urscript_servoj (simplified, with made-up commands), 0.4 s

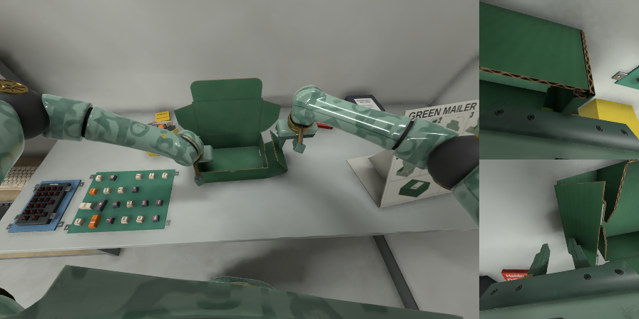R joints 78 24 -85 78 89 -89 71, 578 -117 72, 23 3 -97, -20 98 -1, 39. L joints 91 34 -123 103 59 -69 124, 517 192 20, 48 9 -87, -18 98 -1, 9. Torso joints 334. Base. Head 6 54. Camera 139 7 561, 58 6 -81, 11 -99 0
right: servoj([1.3528, 0.4122, -1.4880, 1.3661, 1.5560, -1.5482, 1.2469])
right: rq_move(165)
left: servoj([1.5854, 0.5925, -2.1471, 1.8043, 1.0316, -1.2090, 2.1697])
left: rq_move(233)
set_torso([0.334])
set_base([0.000, 0.000, 0.0000])
set_head([0.1054, 0.9439])

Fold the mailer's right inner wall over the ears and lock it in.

right: servoj([1.3620, 0.3512, -1.5114, 1.4994, 1.3958, -1.5407, 1.4542])
right: rq_move(163)
left: servoj([1.5613, 0.5887, -2.1509, 1.7957, 0.9781, -1.2050, 2.1919])
left: rq_move(238)
set_base([0.000, 0.000, 0.0001])
